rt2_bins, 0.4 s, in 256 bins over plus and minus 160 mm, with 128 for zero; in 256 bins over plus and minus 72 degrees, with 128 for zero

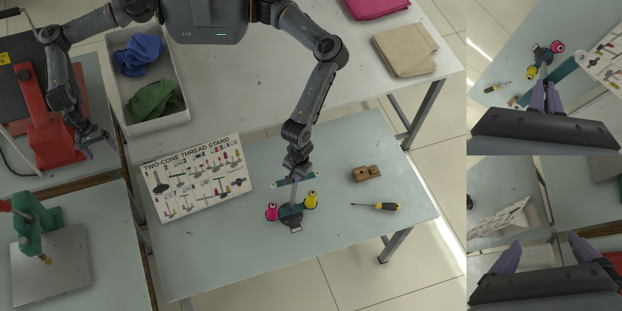R 484 -388 344, 17 28 -94, 27 -94 -23, 94. L 568 355 343, 0 0 -100, -56 -83 0, 9. Base. Camera 1384 242 1899, -50 -7 -86, -6 100 -4

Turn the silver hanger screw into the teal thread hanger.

0 128 128 128 128 128 128 0 128 128 128 128 128 43 254 128 128 128
